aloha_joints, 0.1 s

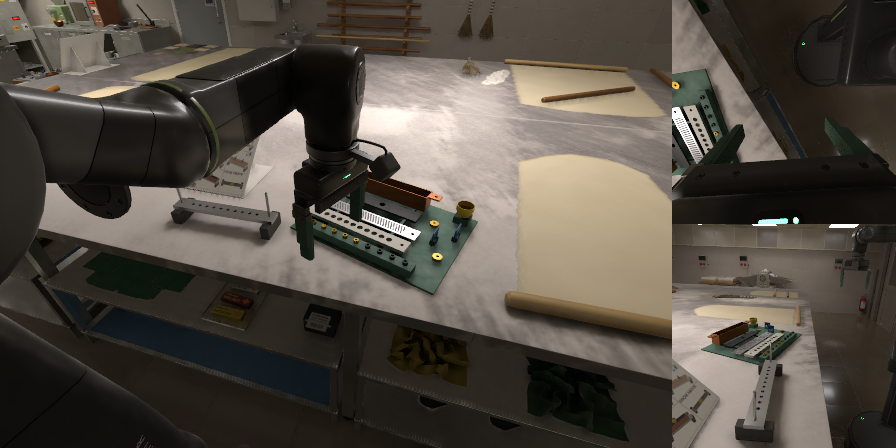R joints 64 9 83 0 88 -67, 163 -363 352, 0 0 -100, -6 100 0, 110. Torso joints 482. Base. Camera -115 -62 677, 53 -59 -61, -74 -67 0
[1.116, 0.151, 1.449, 0.000, 1.542, -1.177, 1.00, 0.482, 0.000, 0.000, 0.000]

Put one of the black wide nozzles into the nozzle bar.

[1.117, 0.152, 1.448, 0.001, 1.543, -1.177, 1.00, 0.482, 0.021, -0.031, -0.009]
